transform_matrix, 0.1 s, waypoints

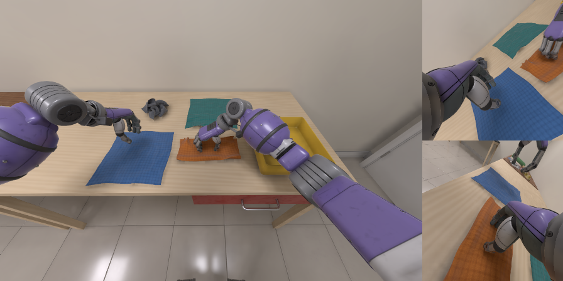R 550 14 818, 1 2 -100, -2 100 2, 47, tips 15 16 124, 21 78 125, 4 78 125, -13 79 121. L 520 279 934, 1 0 -100, -99 17 -1, 34, tips 15 -22 124, 21 -71 125, 4 -72 125, -12 -72 122. Base. Head 0 48. Camera 172 0 1291, 67 0 -74, 0 -100 0
right matrix: -1.000 -0.016 0.006 0.550 -0.015 1.000 0.017 0.014 -0.006 0.017 -1.000 0.818; gripper: 0.047; thumb: 0.015 0.016 0.124; index: 0.021 0.078 0.125; middle: 0.004 0.078 0.125; ring: -0.013 0.079 0.121
left matrix: -0.168 -0.986 0.006 0.520 -0.986 0.168 0.000 0.279 -0.001 -0.006 -1.000 0.934; gripper: 0.034; thumb: 0.015 -0.022 0.124; index: 0.021 -0.071 0.125; middle: 0.004 -0.072 0.125; ring: -0.012 -0.072 0.122
base: 0.000 0.000 0.000
head: 0.002 0.837

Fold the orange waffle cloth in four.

right matrix: -1.000 -0.020 0.006 0.549 -0.020 1.000 0.024 0.014 -0.006 0.024 -1.000 0.810
left matrix: -0.173 -0.985 0.004 0.520 -0.985 0.173 0.000 0.279 -0.001 -0.004 -1.000 0.934; thumb: 0.015 -0.023 0.124; ring: -0.012 -0.071 0.122
head: 0.004 0.834
